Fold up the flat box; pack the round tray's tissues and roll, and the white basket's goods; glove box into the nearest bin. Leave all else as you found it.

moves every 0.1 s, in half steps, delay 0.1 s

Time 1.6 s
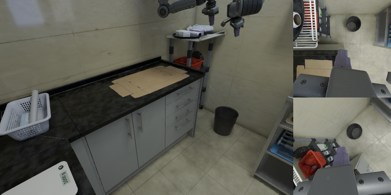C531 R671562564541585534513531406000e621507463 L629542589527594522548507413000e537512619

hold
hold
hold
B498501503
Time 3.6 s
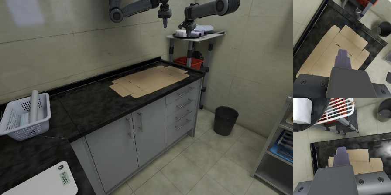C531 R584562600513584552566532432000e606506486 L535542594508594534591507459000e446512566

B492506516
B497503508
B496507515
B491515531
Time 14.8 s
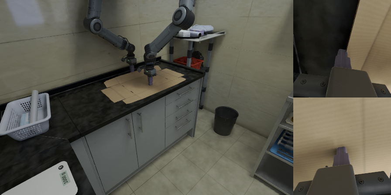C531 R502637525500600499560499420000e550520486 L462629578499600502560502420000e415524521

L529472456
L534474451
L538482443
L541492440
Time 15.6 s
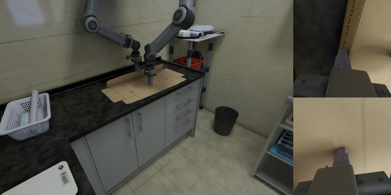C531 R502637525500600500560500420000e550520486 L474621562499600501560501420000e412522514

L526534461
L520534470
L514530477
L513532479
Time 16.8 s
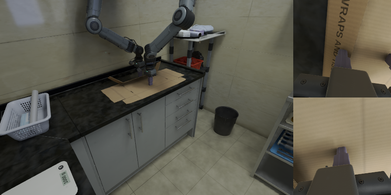C531 R502637525500600500560499420000e550520486 L480630553499600501560501420000e416523516

hold
hold
hold
hold
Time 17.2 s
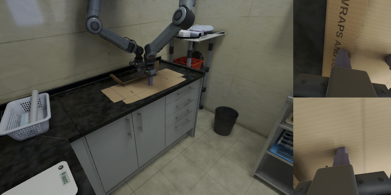C531 R502637525500600500560500420000e550520486 L481630553500600501560501420000e416524516

hold
L504512493
L504516493
L502516492
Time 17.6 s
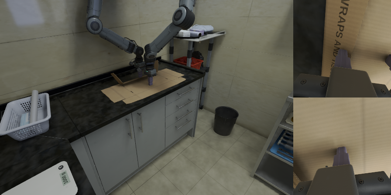C531 R502637525500600500560500420000e550520486 L481631553500600500560501420000e417524516

L501514494
hold
hold
hold
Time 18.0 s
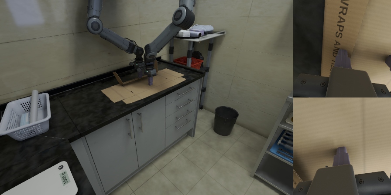C531 R502637525500600500560500420000e550520486 L481632553500600500560500420000e417524516

hold
L501490494
L502464492
L510438484
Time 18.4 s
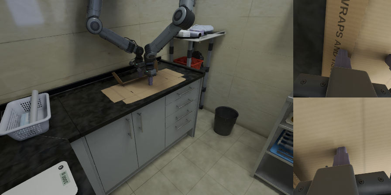C531 R502637525500600500560500420000e550520486 L481629553500600500560501420000e416524516

L511426482
L510452484
R503512497 L507492487
R516496485 L510532494
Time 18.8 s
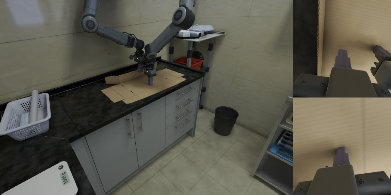C531 R502637525500600500560500420000e550520486 L483618549500600500560500420000e412521513

R532478471 L510560502
R543468457 L510564502
R544474445 L501558502
R541488440e546476455 L496544501
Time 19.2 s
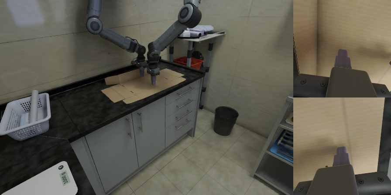C531 R509632518500600500560500420000e556517478 L485630549500600500560500420000e417524515

R544498438e542478463 L498528500
R545504441e537478468 L500520500
R545510441 L502516500
R546516439 L500516500
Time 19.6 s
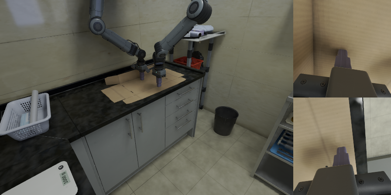C531 R518631504500600500560500420000e566512469 L484636549500600500560500420000e421525517

R543520442 L500514500
R527514465 L498516500
hold
hold
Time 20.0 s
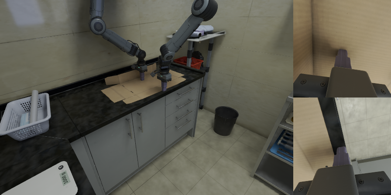C531 R525634494500600500560500420000e570509465 L485637550500600500560500420000e422525517

hold
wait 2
R504500501
hold
hold
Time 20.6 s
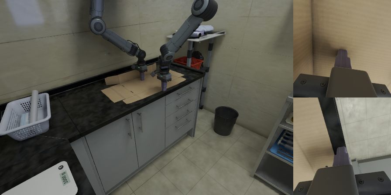C531 R525634495500600500560500420000e570509465 L485637550500600500560500420000e422525517

R502500500
hold
R500504502
R497512503
R496516509
R492510515
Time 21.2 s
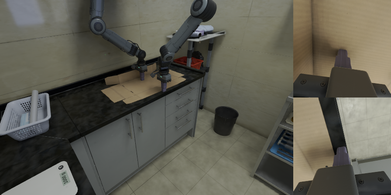C531 R525636495500600500560500420000e569509466 L485637550500600500560500420000e422525517

R488506518
R487506520
R489504518
R487504520
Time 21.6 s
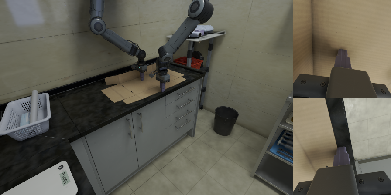C531 R523637498501600499560498420000e567511468 L485637550500600500560500420000e422525518

R487498521
R486486523
R486472523
R484466523
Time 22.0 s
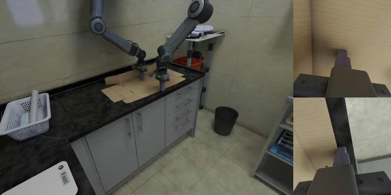C531 R523636499501600498560497420000e567511468 L485637550500600500560501420000e422525518

R484464523e512494493
R482464524
R491476512
R507502489
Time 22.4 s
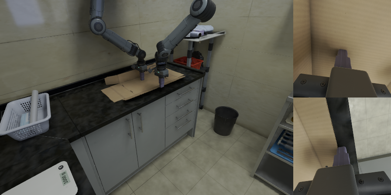C531 R521629500501600498560498420000e569510466 L485637550500600501560501420000e422525518

R515526479
R517544479
R502540500
R488520518
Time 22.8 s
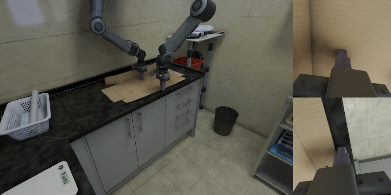C531 R524634497500600500560500420000e569510466 L485637550500600500560501420000e422525518

R484496523
R487480520
R484470525
R483464527
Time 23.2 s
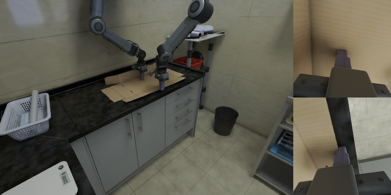C531 R522634500501600498560498420000e567511468 L485637550500600501560501420000e422525518

R480462530e509498496
R477462536
R471464542
R466466545
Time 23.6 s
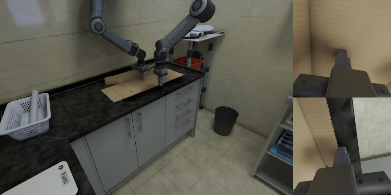C531 R519627503501600498560497420000e568510467 L485637550499600501560501420000e421526518

R461472552
R457482558
R456496562
R459504558
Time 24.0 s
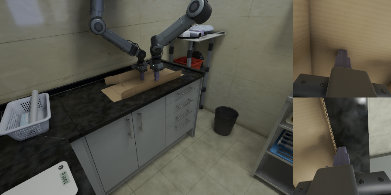C531 R512621512501600499560499420000e565512469 L485637550500600501560501420000e422525518

R465512551
R466524547
R472532539
R480534530
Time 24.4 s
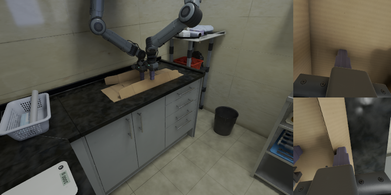C531 R505624523500600499560499420000e557516476 L485637550500600501560501420000e422526518

R487532521
R490530516
R492528515
hold
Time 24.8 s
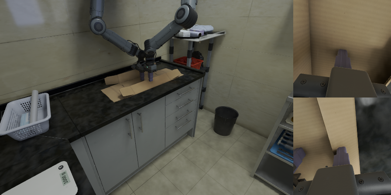C531 R502629526501600499560499420000e552518481 L485637550500600501560501420000e422525518

hold
hold
hold
hold
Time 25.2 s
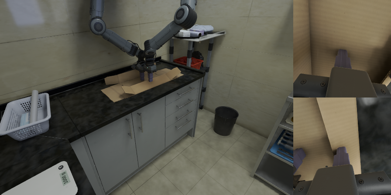C531 R502629526500600499560499420000e552519482 L485637550500600501560501420000e422526518

hold
hold
R499510504
R499508504
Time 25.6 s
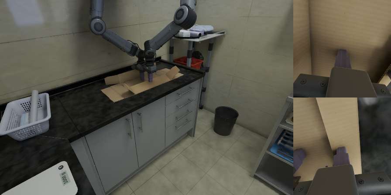C531 R502630526500600499560499420000e552519482 L485637550500600501560501420000e422526518

hold
hold
hold
hold
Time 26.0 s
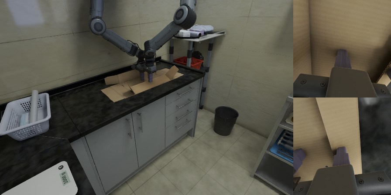C531 R502630526500600499560499420000e552519483 L485637550500600501560501420000e422526518

R500510502
R500514502
R501514502
R502512500
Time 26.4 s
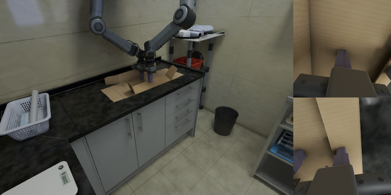C531 R502631527500600500560500420000e551519483 L485637550500600501560501420000e422526518

hold
R502510500
hold
hold
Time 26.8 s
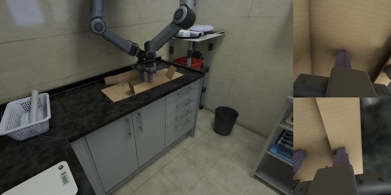C531 R502632527500600500560500420000e551519483 L485637550500600501560501420000e422526518

hold
R505494497e511502498
R508478492
R518464478
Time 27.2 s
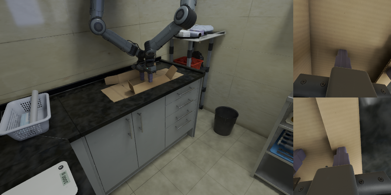C531 R502631527500600500560500420000e552519483 L485637550500600501560501420000e422526518

R532454462
R552460445
R570474441500498500500
R587490455500484500500e581474464
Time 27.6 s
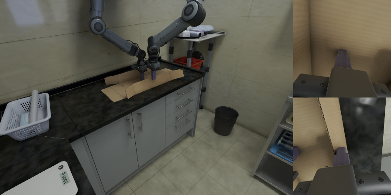C531 R510622518500600500560500420000e560515474 L485637550500600500560501420000e422526518

R590502474500472500500e586482484
R562504490500480500500
R520502494498492500500
hold
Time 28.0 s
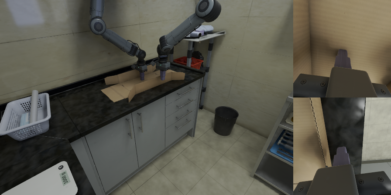C531 R525621513499600500571500429000e576510468 L485637550500600501560501420000e422525518

hold
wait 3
R501500496
hold
hold
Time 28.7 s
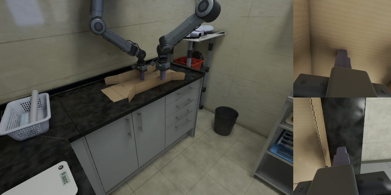C531 R525621513500600499571500430000e576511468 L485637550500600500560501420000e422525518

hold
R542506522500484500500
R581510546500468500500
R599512559502462500500
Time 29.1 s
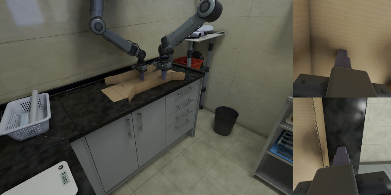C531 R527622514500600499574500433000e578511469 L485637550500600501560500420000e422525518

R594512555500462500500
R594512555500462500500
R592510555500464500500
R588510554500464500500
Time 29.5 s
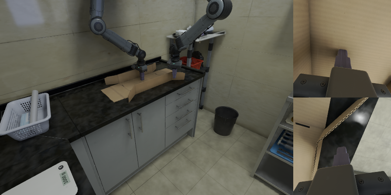C531 R551625529500600500592500461000e592511474 L485637550500600500560501420000e422525518

R577510558500462500500e540508538
R538506575500462500500e524522555
R494500591500462500500e501536566
R449494582500464500500e484538566
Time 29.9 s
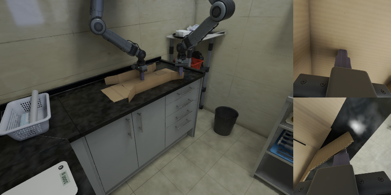C531 R562626544500600500599500488000e599513483 L485637550500600501560501420000e422525518

R426492558498464500500e479534563
R412488524498462500500
R411486495500462500500
R422488465500464500500
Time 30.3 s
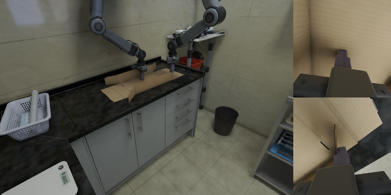C531 R546624555500600500598500517000e596520496 L485637550500600500560500420000e422525518

R435490445500464502500
R455494423500462502500
R472494419500462500500
R479476468500466500500
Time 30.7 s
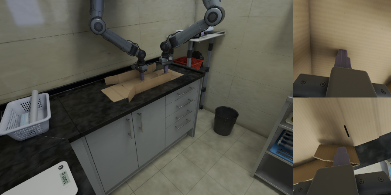C531 R533622542500600500589500545000e598520501 L485637550500600500560500420000e422525518

R471456534500470502500
R466458572500482500500
R462468581
R461484583
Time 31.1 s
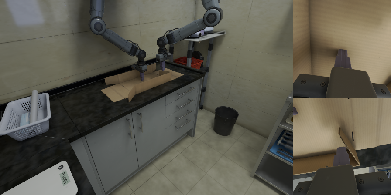C531 R526614549500600501580499560000e598522505 L485637550500600500560500420000e422525518

R463496586
R464500590
R464500590
R464500588
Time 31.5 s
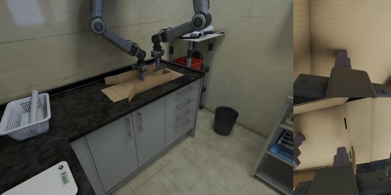C531 R518613566500600500580500560000e583527512 L485637550500600500560500420000e422525518

R462500588
R462500588
R459500585
R456506582
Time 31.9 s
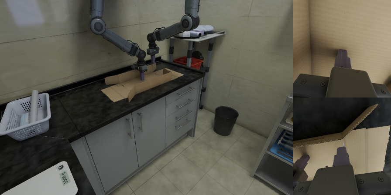C531 R508613589500600500580500560000e569529526 L485637550500600500560500420000e422525518

R453516577
R465542559
R488564540
R537556536
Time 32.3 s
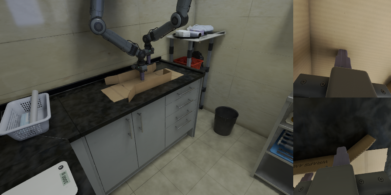C531 R499620604500600500580500560000e556525543 L485637550500600500560500420000e422525518

R576534535
R597516501
R592504460
R570498422
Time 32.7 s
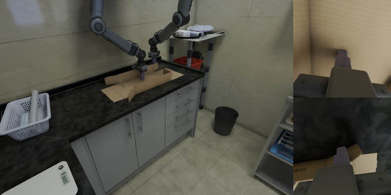C531 R512626609500600500580500560000e559524547 L485637550500600500560500420000e422525518

R541492407
R503490402
R474488411
R447488428
